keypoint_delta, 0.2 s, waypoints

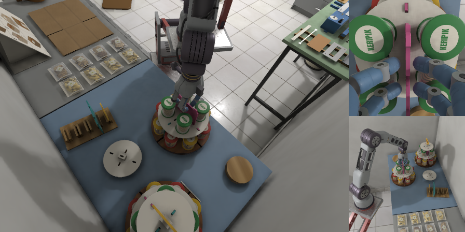R 80 559 375, 1 100 1, 76 -1 64, 15, tips 18 -15 146, 18 16 146, -18 15 146, -18 -15 146. Base. Camera 1543, 6 87 49, 100 -7 0

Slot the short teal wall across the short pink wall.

R494473500504500503497500497t500500500i500500500m500499501r500500500 B500500500
